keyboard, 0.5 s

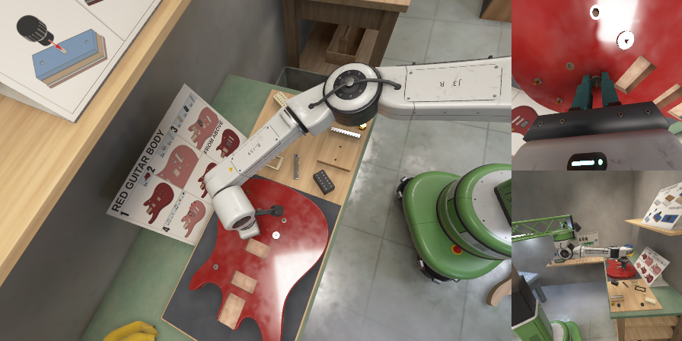R -144 752 120, 0 100 0, 32 0 -95, 20. Base. Camera 1678, -17 92 36, 98 18 0

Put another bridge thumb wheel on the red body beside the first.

> e35 x6
